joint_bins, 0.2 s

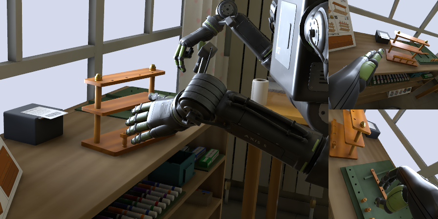R joints -22 43 58 123 76 -93 -19, 294 -467 157, 6 2 -100, 97 24 6, 27, tips 15 26 124, 24 68 125, 6 68 125, -9 40 66, -21 39 60. L joints -7 52 10 121 103 -70 19, 335 202 159, -34 -74 -58, -93 37 7, 30, tips 56 -104 74, 27 -144 96, 4 -153 102, -18 -145 97, -40 -123 85. Torso joints 393. Base. Camera 372 1247 469, 0 -97 -26, -100 -1 6

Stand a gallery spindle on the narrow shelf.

124 117 120 125 119 138 117 71 128 128 128 128 128 128 128 128 128 128 128 128 128 128 128 128 128 128 128 128 128 128 79 128 128 128 128 128 128 128 128 128 128 128 128 128 128 128 128 128 128 128
